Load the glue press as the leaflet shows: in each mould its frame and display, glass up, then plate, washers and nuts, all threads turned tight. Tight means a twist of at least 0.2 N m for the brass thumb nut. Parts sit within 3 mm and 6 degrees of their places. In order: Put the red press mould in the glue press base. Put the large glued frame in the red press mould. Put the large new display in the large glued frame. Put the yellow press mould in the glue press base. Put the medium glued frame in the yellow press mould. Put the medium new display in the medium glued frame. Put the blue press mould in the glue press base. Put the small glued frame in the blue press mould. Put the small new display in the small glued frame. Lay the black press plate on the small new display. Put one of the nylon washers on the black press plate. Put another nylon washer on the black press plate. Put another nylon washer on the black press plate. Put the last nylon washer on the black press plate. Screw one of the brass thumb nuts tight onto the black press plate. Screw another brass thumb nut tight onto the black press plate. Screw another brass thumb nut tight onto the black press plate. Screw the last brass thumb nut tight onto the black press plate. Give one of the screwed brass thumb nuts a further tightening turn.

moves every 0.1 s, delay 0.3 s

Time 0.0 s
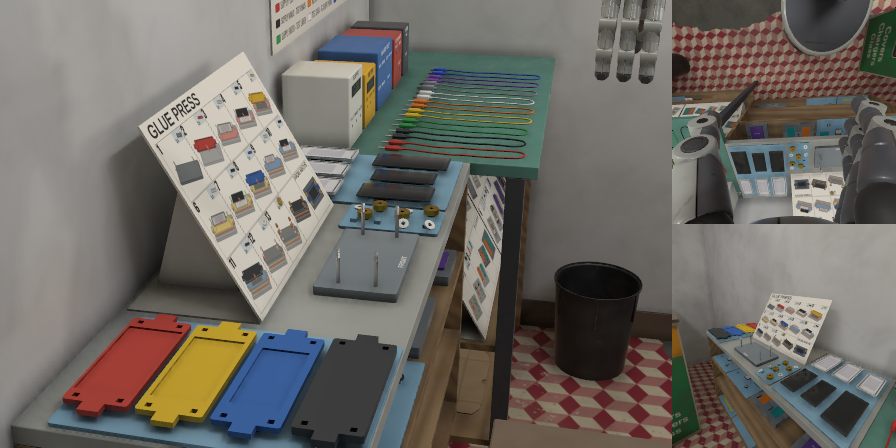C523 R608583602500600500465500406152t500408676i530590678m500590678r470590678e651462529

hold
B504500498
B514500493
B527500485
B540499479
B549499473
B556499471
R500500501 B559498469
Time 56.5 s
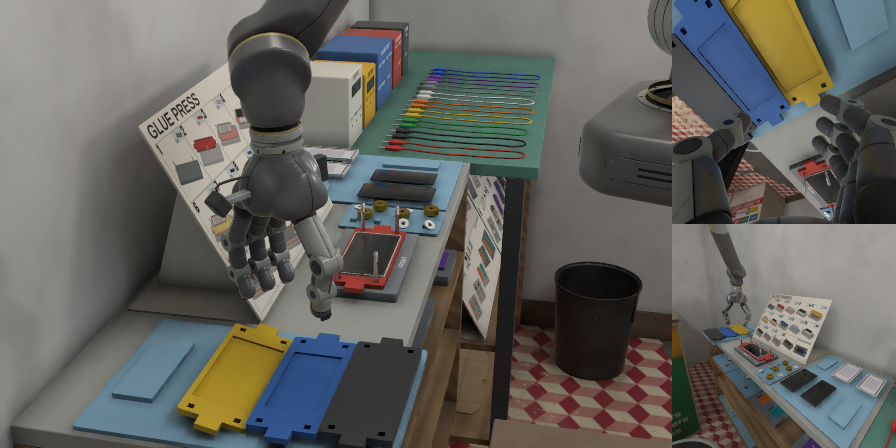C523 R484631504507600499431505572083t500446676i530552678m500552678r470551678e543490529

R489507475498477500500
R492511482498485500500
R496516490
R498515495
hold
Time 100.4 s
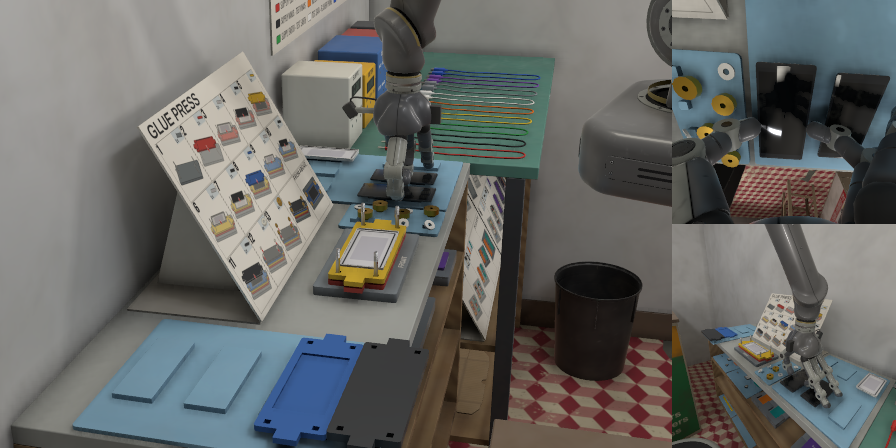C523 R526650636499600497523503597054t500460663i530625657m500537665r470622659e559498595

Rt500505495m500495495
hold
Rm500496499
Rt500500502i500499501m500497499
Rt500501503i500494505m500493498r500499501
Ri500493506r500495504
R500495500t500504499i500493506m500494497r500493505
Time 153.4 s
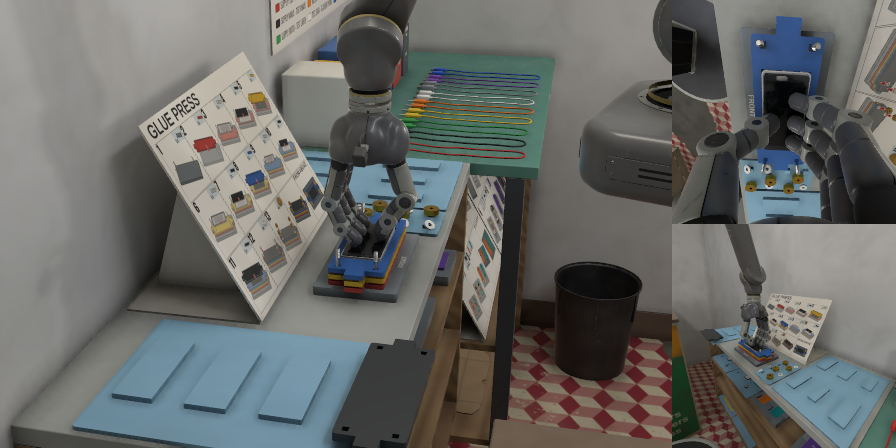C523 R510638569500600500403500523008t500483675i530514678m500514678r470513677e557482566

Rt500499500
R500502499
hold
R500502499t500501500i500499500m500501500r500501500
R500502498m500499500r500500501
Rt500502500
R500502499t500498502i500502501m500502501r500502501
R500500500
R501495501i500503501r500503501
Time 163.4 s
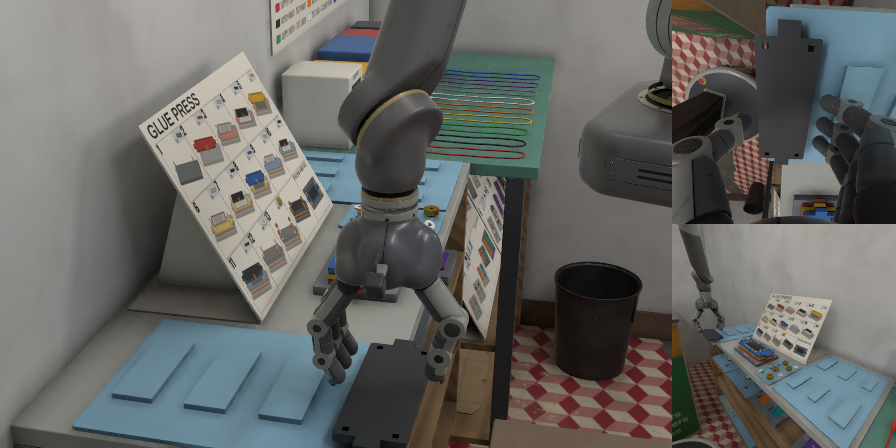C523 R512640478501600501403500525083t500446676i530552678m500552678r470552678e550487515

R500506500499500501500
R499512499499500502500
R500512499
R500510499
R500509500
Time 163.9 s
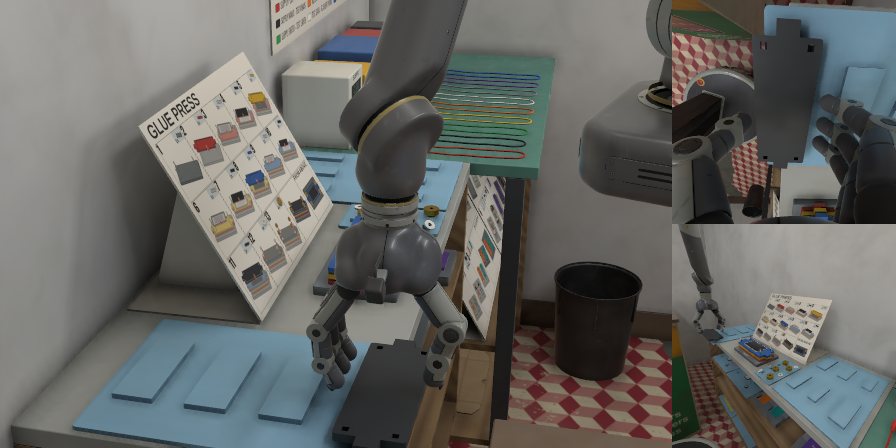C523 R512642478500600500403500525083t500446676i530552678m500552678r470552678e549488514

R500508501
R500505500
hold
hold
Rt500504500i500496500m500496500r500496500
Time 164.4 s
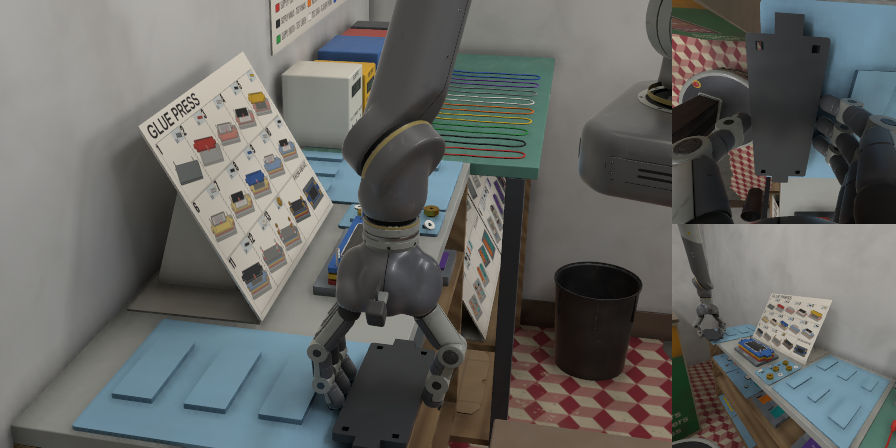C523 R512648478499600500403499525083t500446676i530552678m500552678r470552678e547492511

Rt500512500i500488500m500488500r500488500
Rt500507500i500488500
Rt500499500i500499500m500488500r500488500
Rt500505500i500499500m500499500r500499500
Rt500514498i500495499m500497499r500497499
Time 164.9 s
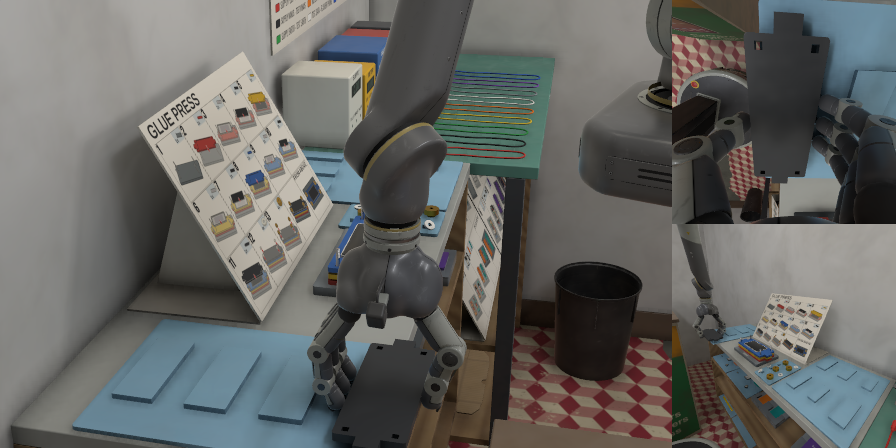C523 R512648478498600500403498525079t500448676i530548678m500550678r470550678e547492511

Rt500523497i500491499m500494499r500494499
Rt500522497i500489499m500491499r500491499
Rt500521497i500487499m500489499r500489499
Rm500488499r500488499
R501499500
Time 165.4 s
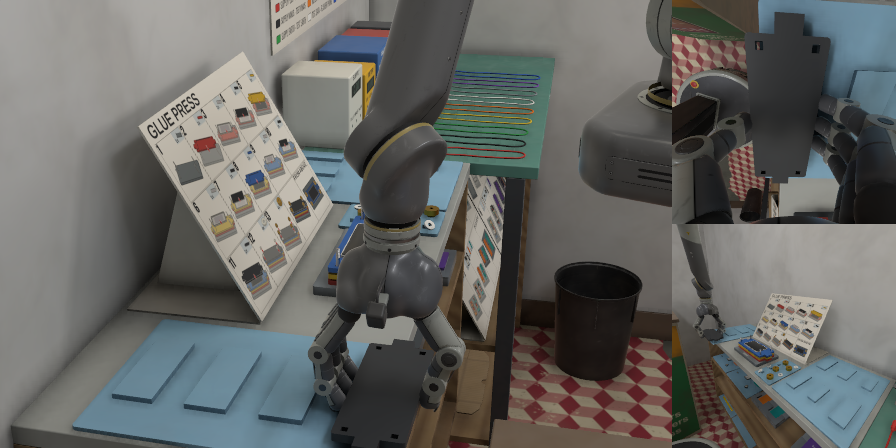C523 R512648478498600500403498525075t500450676i530548678m500548678r470548678e547492511

R501492500
R500482502
R500468509
R500461519e517476529
R499468533
R498481547
R498491552
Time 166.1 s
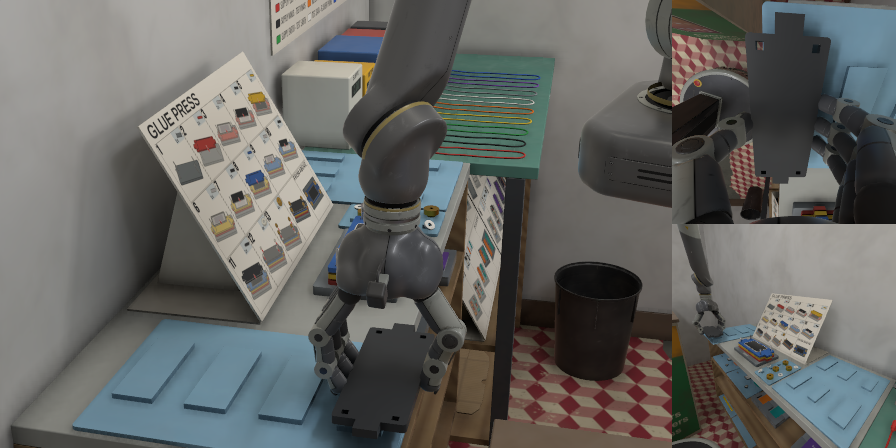C523 R512641480498600500403498525074t500450676i530548678m500548678r470548678e551487515

R498496553501500499500
R499498553501499499500
R498498553
R498498554500500499500
R498498554
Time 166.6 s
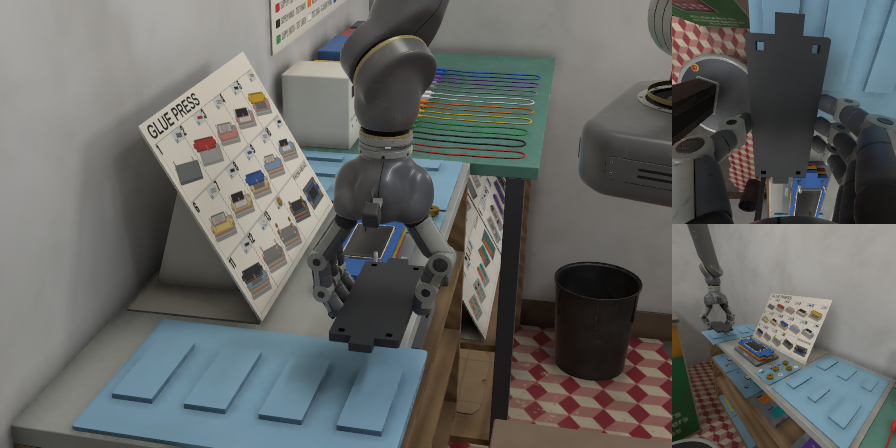C523 R511631504498600500403499525074t500450676i530548678m500548678r470548678e557478532

R499498554
R499498553501500500500
R499498553
R498498553501499499500
R498499551
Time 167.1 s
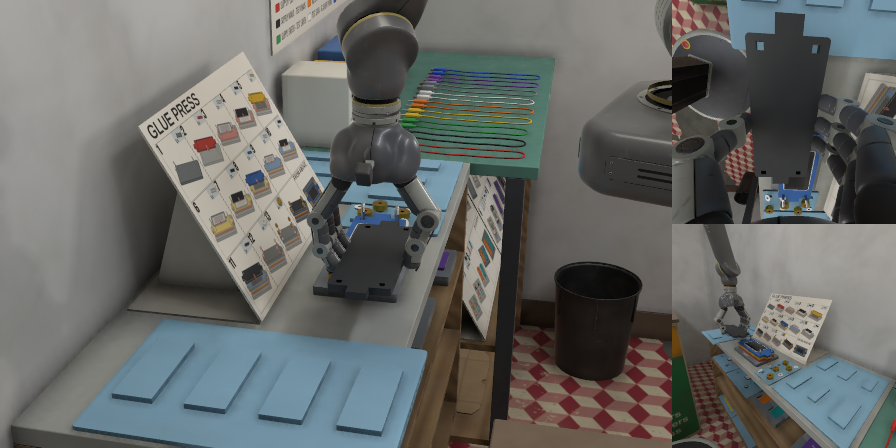C523 R510631534499600499403500524074t500450676i530548678m500548678r470548678e559477549

R499500546
R499502534
R499503521
R500502509
R500500502
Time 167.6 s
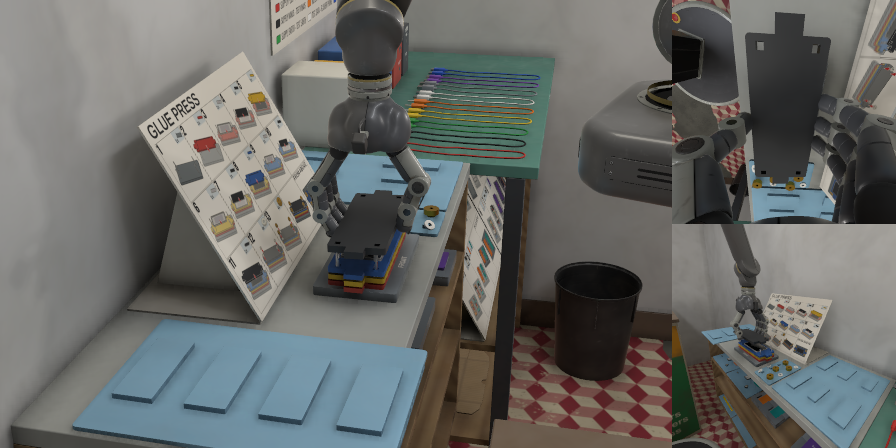C523 R509631563500600500403500523074t500450676i530548678m500548678r470548678e562478563

hold
hold
R500500500500500502500
R501502500499501503500
R502504500499501502500
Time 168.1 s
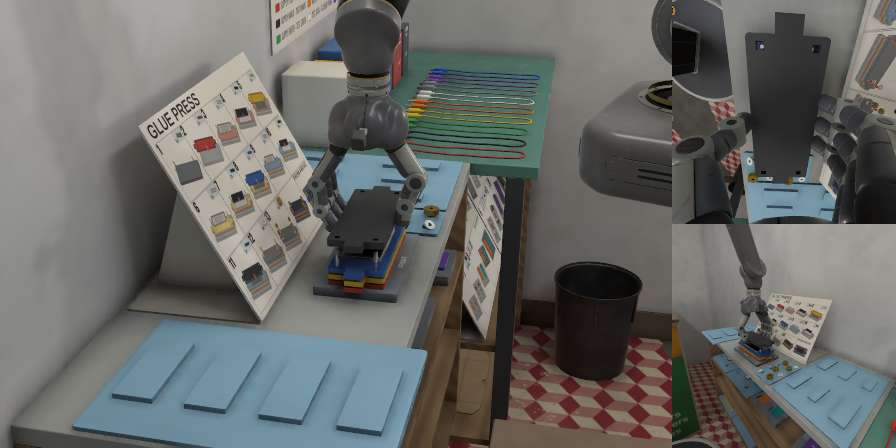C523 R509632569500600500403500523074t500450676i530548678m500548678r470548678e561479566

R501505500
R500505499
R500504499
R501505500
R500506500
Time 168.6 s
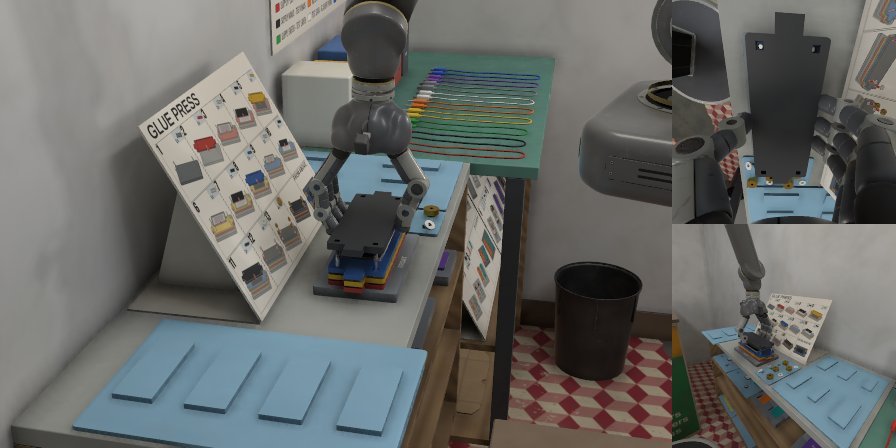C523 R509634568497600499403498524074t500450676i530548678m500548678r470548678e561480567

R500506500
R500505500
hold
hold
R501500500500500500500
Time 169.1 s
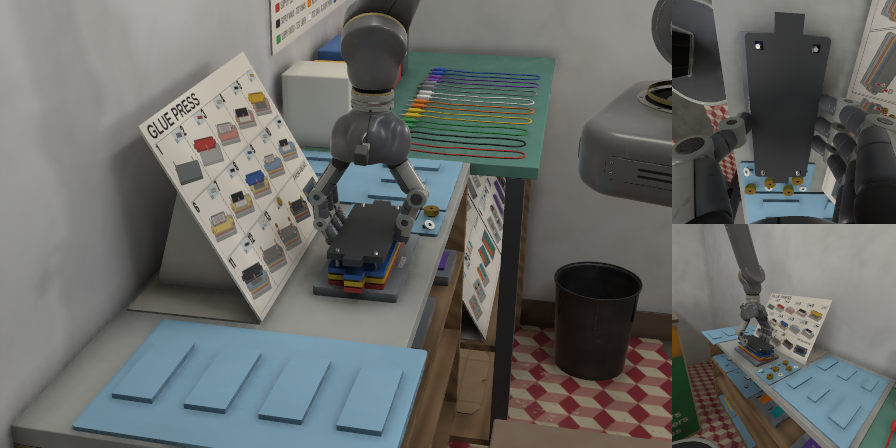C523 R509638568497600499403498524074t500450676i530547678m500548678r470548678e558482567

R501498500
hold
hold
R500500501
R500502501
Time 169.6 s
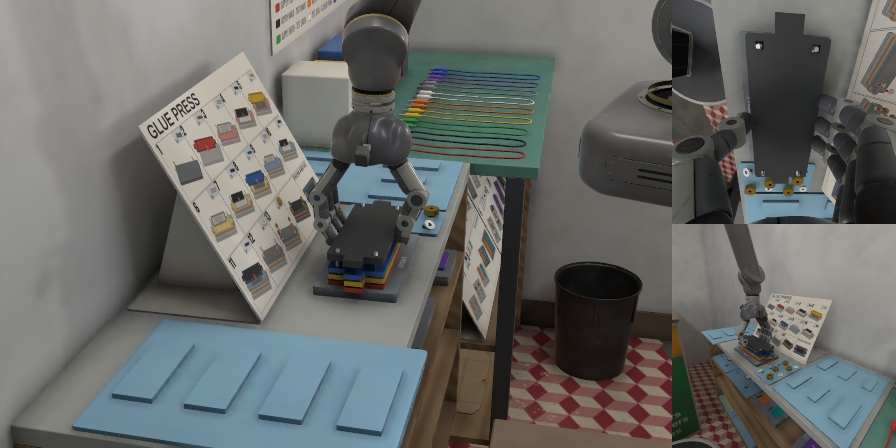C523 R509638568497600499403497524074t500450676i530548678m500548678r470548678e558482567

R500502501
hold
hold
R501501499
R501504499
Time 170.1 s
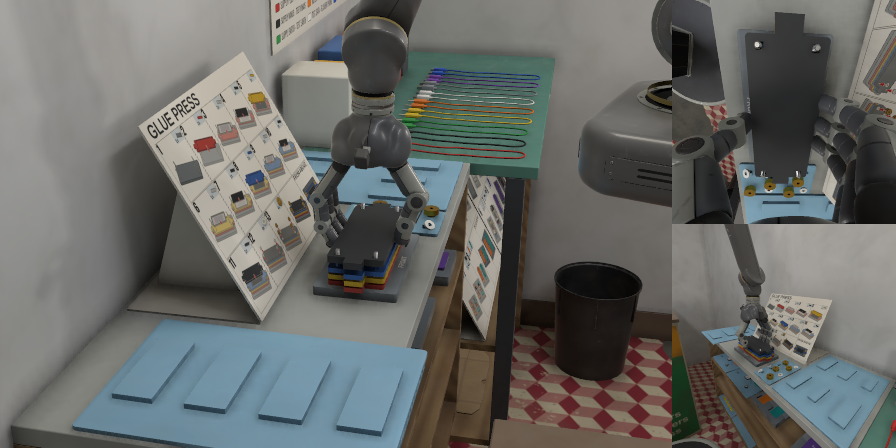C523 R509639569497600499403498524074t500450676i530548678m500548678r470548678e558482567

R501503500
hold
hold
hold
R500500500t500511499i500494499m500494500r500495500
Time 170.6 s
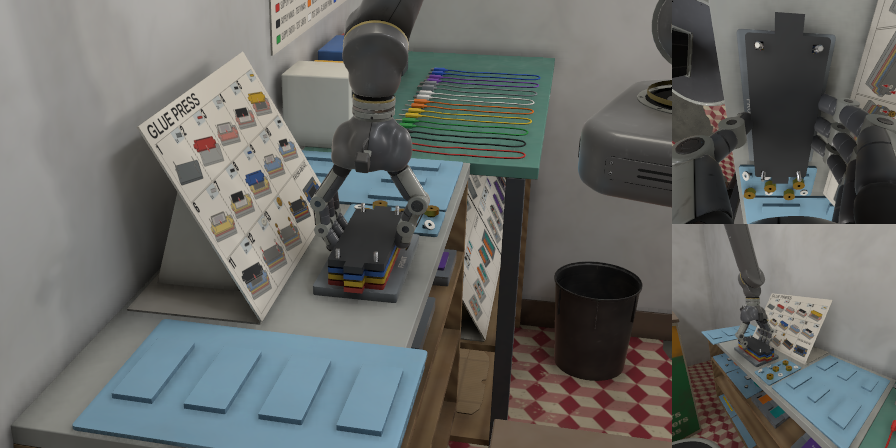C523 R510640568497600499403497524074t500450676i530548678m500548678r470548678e557483567

R500499500t500501500i500499500m500500501r500500501
Rt500498500i500501500m500501500r500501500
R500497500t500497500i500503500m500502500r500502500
R501489500t500497500i500504500m500504499r500504499
R502480499500500499500t500495500i500505500m500505500r500505500
R505476499500499498500t500496500
R507477498501500497500
R505486499t500499500
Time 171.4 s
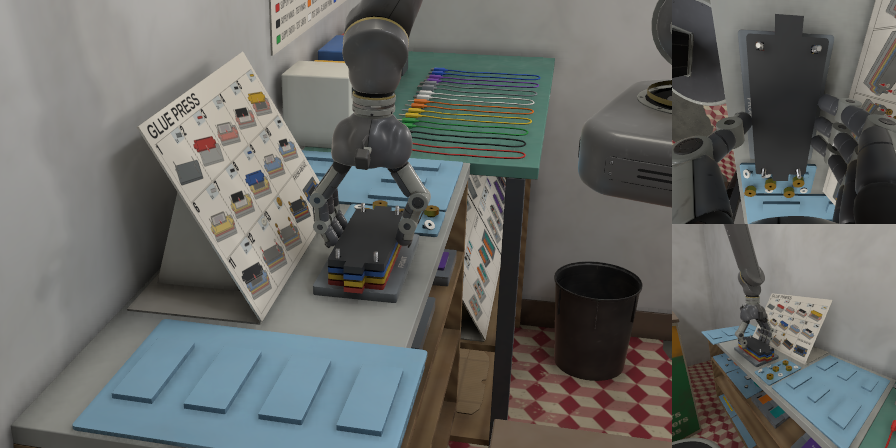C523 R510638568497600500403497524080t500447676i530551678m500550678r470551678e558481567

hold
hold
hold
Ri500501500r500501500
Rt500494502i500511501m500506501r500511501
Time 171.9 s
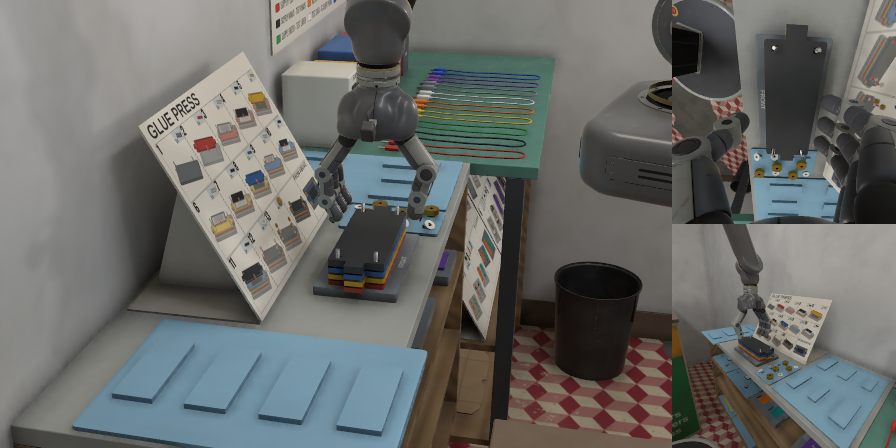C523 R512629568500600501403500524087t500443676i530554678m500554678r470554678e565476564

R500500500t500485503i500528499m500517502r500531499
Rt500470501i500556487m500528501r500550491
Rt500470499i500551484m500528499r500547486
Rt500481498i500536483m500520497r500536483
Ri500516489r500522486
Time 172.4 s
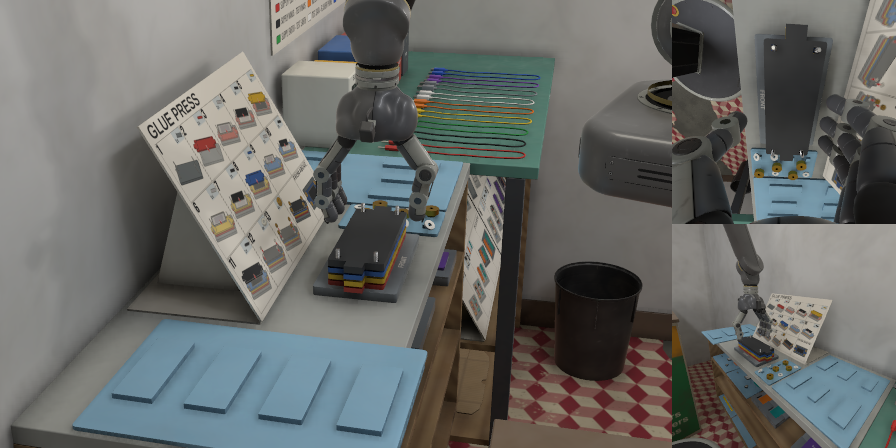C523 R512629568500600500403500524100t500438678i530566679m500561680r470567679e565476564

Rt500495498i500510492r500513490
hold
R500500501t500502499i500504497m500496500r500502498
R499499508t500511499m500488500
R499499516t500511500m500488500e503502512
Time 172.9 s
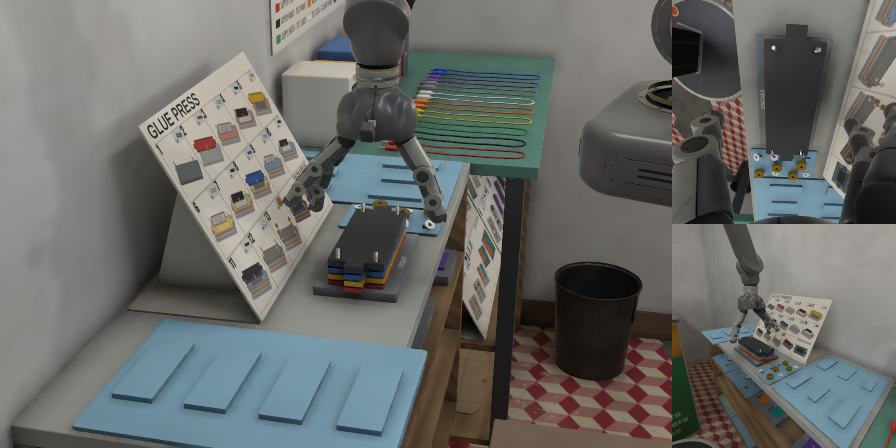C523 R512629568500600500403500524152t500410677i530621660m500590678r470623659e565476564

R499500517499506500500t500510499m500489499
R499502515499513500500t500508500m500489500
R499502515500520500500t500507500m500488500
R498502518501526500500t500506500m500487500
R498502520501531500500t500507499m500488500
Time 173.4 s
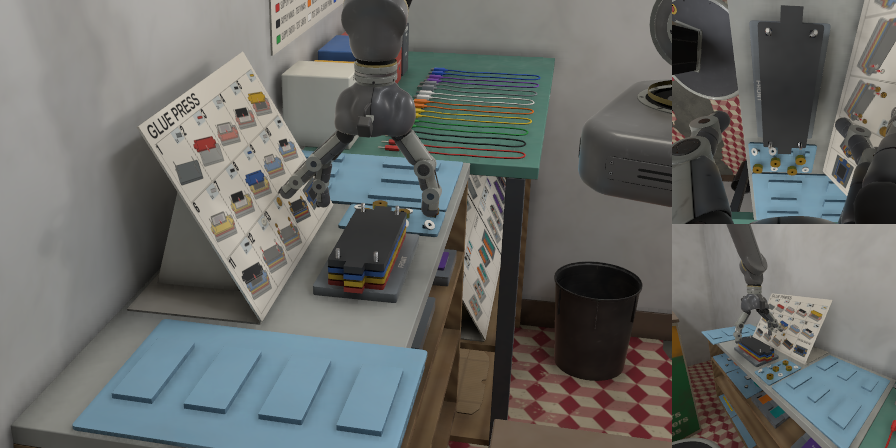C523 R512629573500600500404500527134t500420676i530625657m500577678r470622659e566477568

R499503521500536500500t500507499m500488500
R499503521500538501500t500508499m500488500
R499503520500538501500t500509500m500488499
R498503520500539500500t500509500m500488494
R498503521501539500500t500510500m500488488
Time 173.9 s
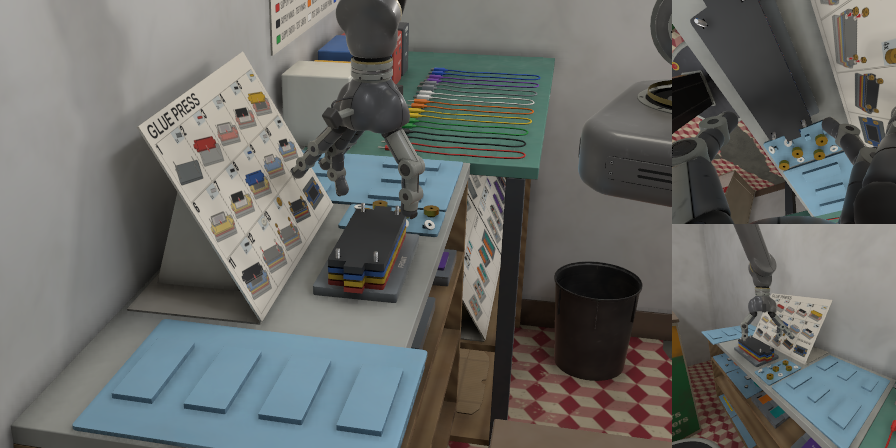C523 R511630583501600500432501573105t500430676i530625657m500558678r470622659e563479569

R498503521501538500500t500510500m500487484
R498503521500536500500t500510500m500489488
R499503519500531500500t500510499m500489494
R499503518501526500500t500512492m500490498
R499502518501519500500t500512488m500494500
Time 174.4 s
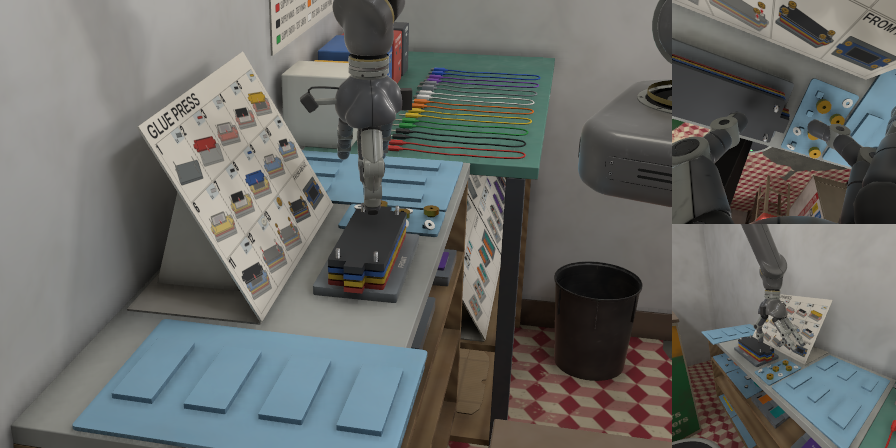C523 R510632595500600500501500600072t500442676i530625657m500537666r470622659e559481568

R498503520501512501500t500512484m500495500
R498507532500506500500t500511488m500496500
R497510542t500509493
R497515540t500507498
R498519530t500506500m500499500
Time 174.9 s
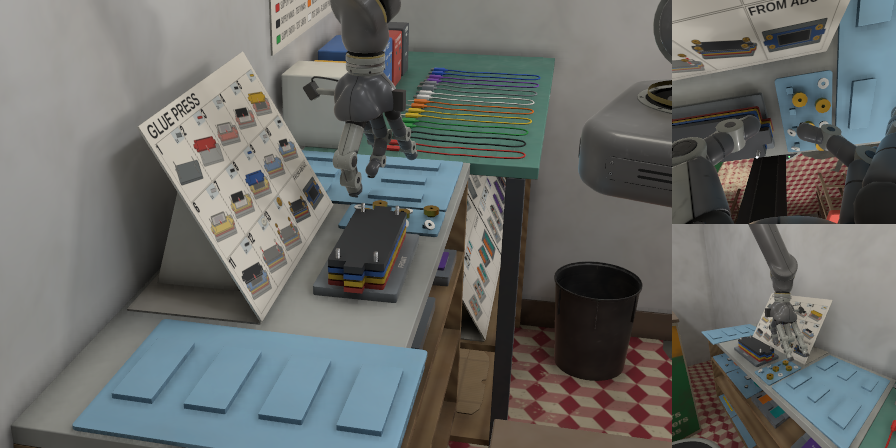C523 R509634606500600500545500589041t500461665i530625657m500525660r470622659e555485569

R499518516t500505501
R499515505501500501500t500503500m500498499
R500508500t500505499i500496504m500492497r500500499
Rt500501500i500499500m500499500r500503498
Rt500504499i500497502m500495498r500501499
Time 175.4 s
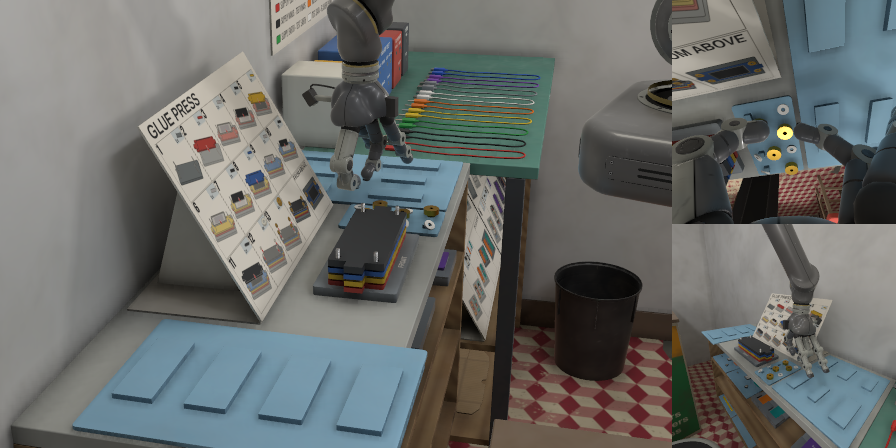C523 R508642624501600499547500588026t500472657i530625657m500521660r470622659e551495581

Rt500502501i500502498m500504502r500504496
R500501500
R500506499
R500511499
R499514499m500501500
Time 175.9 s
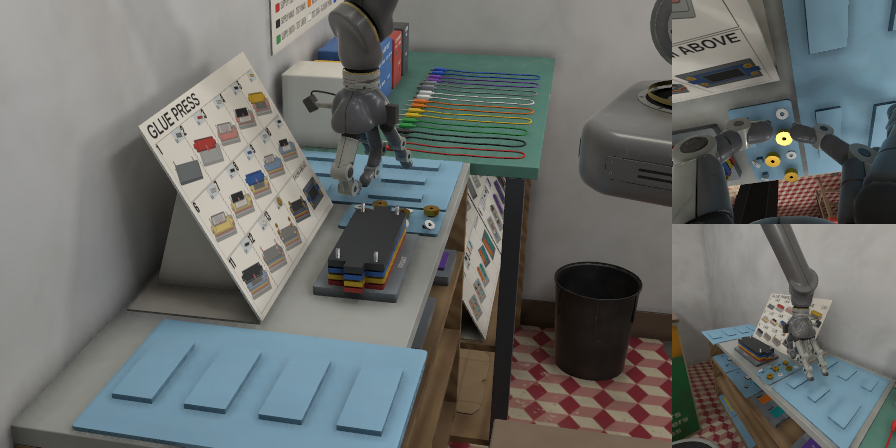C523 R508644624500600500547500588017t500476657i530622659m500517658r470623659e550496582

R499515500
R500512500
R500508500
R500504500
hold
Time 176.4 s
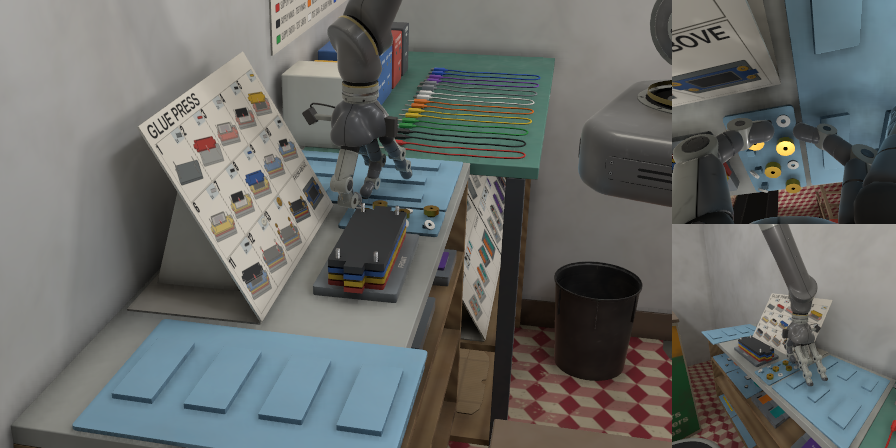C523 R508650623500600500547500588021t500476658i530624657m500521660r470624657e547500583

hold
Rt500503500m500497500
Rt500505500m500495500
Rt500505500m500495500
Rt500504500m500495500
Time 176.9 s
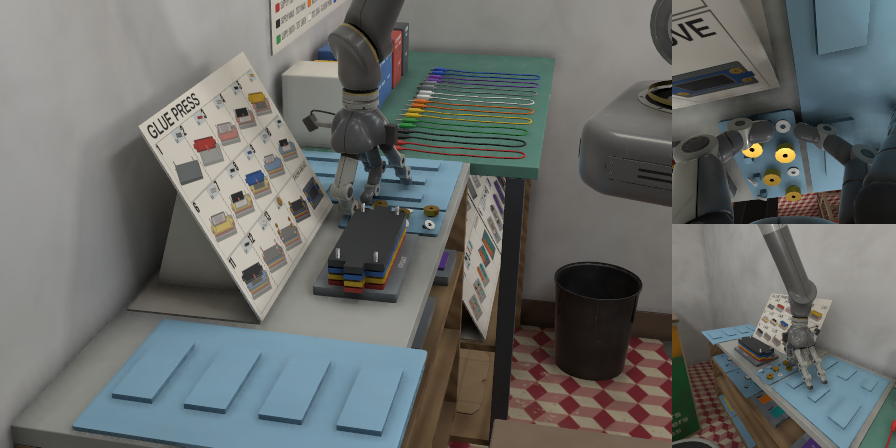C523 R508653623500600500547500588021t500477658i530624657m500521660r470624657e547501584

Rt500504500m500495500
hold
Rt500500499m500498499
Rt500501498i500495504m500495497r500495504
Ri500493506r500493506
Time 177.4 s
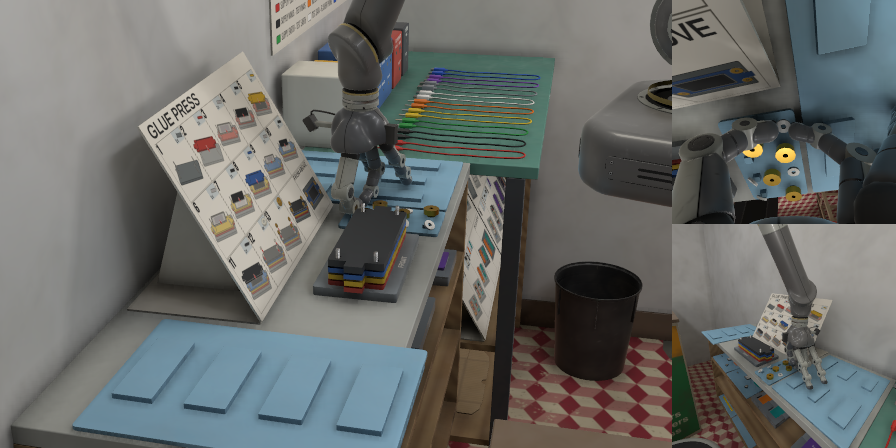C523 R508653623500600500547500588010t500481658i530624657m500515661r470624657e547501584

R500497500t500503498i500492506m500494497r500492506
R500493500i500492506r500492506e505495501
R500490500t500504498i500492506r500492506
R500490500i500492505r500492505
R500491500i500492505r500492505
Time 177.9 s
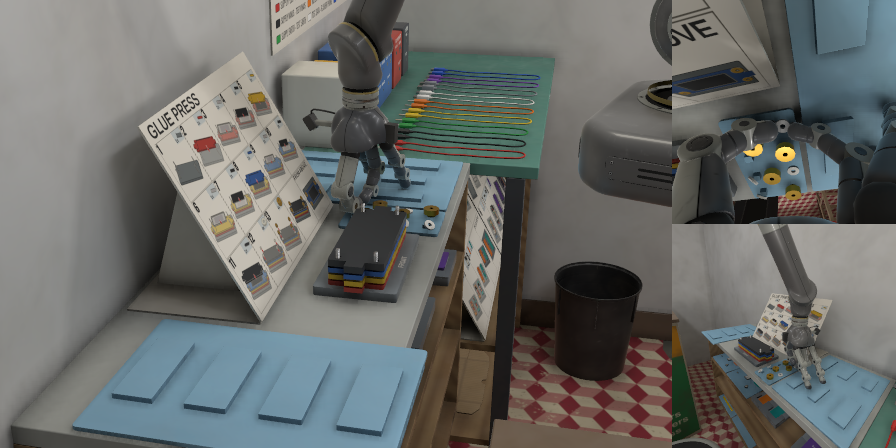C523 R508652623500600500547500588010t500481658i530617663m500514660r470617663e547501584

R500491500i500492505r500492505
R501494500
Ri500494504r500494504
R500500500
hold
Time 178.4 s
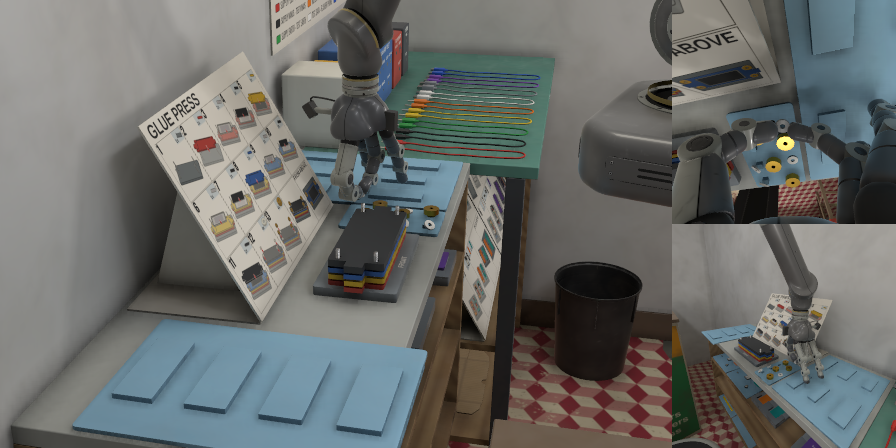C523 R508646623500600500547500588010t500481658i530605671m500514660r470605671e549497583

hold
R500496492
R500490482
R500484468
R501481455
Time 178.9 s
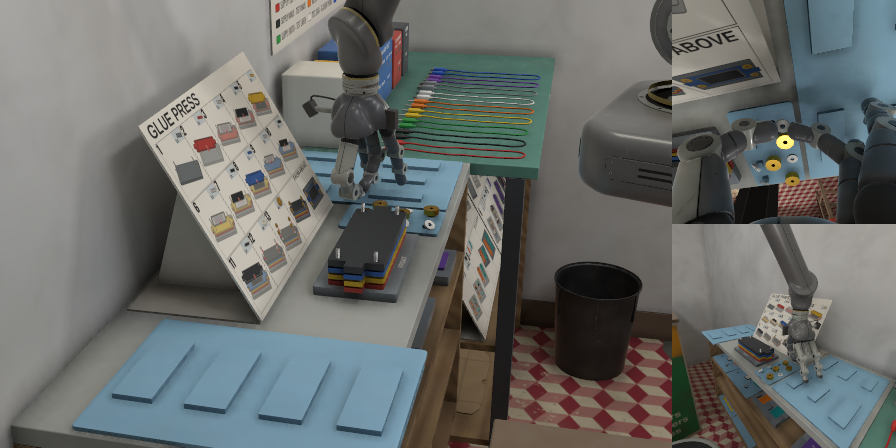C523 R508646623500600500547500588010t500481658i530601674m500514660r470601674e550497583

R501481449
R501482449
R501490461
R500499475
R500503488
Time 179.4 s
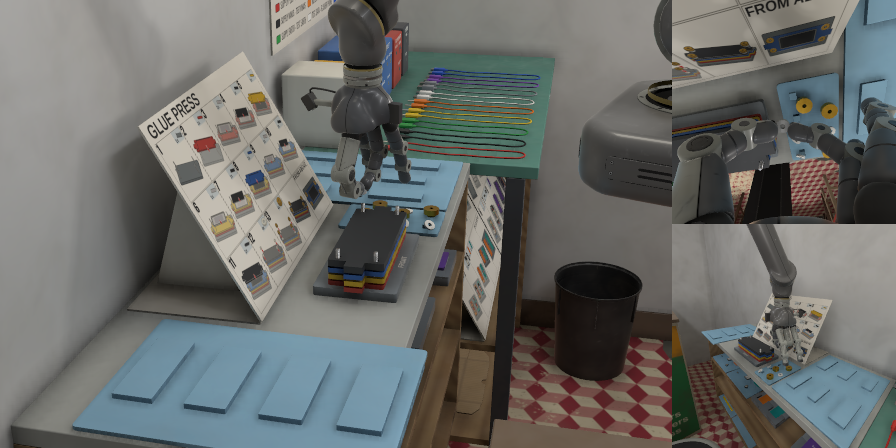C523 R508637601500600501547500588010t500481658i530600674m500514660r470600674e552487569

R500501496
hold
hold
R500501501
R500502501
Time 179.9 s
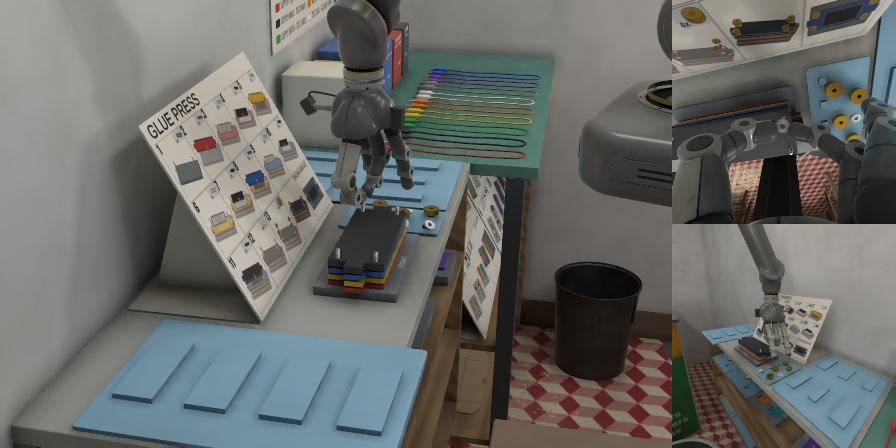C523 R508636591500600500547500588010t500481658i530600674m500514660r470600674e553483562

R500503501
R501503501
R501503501
R500504500
R500505500
